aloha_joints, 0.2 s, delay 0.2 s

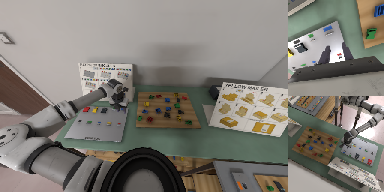R joints -79 95 96 120 89 83 -27, 635 145 69, 0 1 -100, -23 -97 -1, 37. Torso joints 632. Base. Camera 250 -2 624, 69 -1 -73, -2 -100 0
[-1.386, 1.660, 1.677, 2.096, 1.558, 1.443, -0.476, 0.34, 0.632, 0.000, 0.000, 0.000]

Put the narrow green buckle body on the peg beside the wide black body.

[-1.223, 1.634, 1.696, 2.258, 1.603, 1.443, -0.705, 0.34, 0.630, 0.000, 0.000, 0.000]
